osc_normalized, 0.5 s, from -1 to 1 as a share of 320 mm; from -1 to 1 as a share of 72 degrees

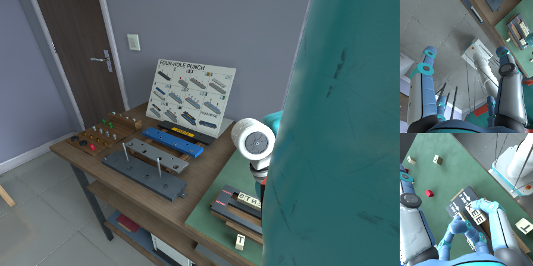R 63 -377 94, -55 0 -84, 84 0 -55, 73, tips 0 -104 101, 22 0 123, 0 -17 79, -22 0 123. L 347 -67 478, 0 0 -100, 0 -100 0, 126, tips 0 73 123, 73 0 123, 0 -73 123, -73 0 123. Base. Head -60 32. Camera 120 -78 466, 42 -73 -53, -87 -50 0

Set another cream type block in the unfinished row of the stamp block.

[0.000, 0.000, 0.000, 0.000, 0.000, 0.000, -0.15, 0.000, 0.000, 0.000, 0.000, 0.000, 0.000, 0.000, 0.000, 0.000, 0.000, 0.000, 0.000, 0.000, 0.000, 0.000, 0.000, 0.000, 0.000, -1.00, 0.000, 0.000, 0.000, 0.000, 0.000, 0.000, 0.000, 0.000, 0.000, 0.000, 0.000, 0.000, -0.028, 0.000, 0.000, 0.000, 0.000]
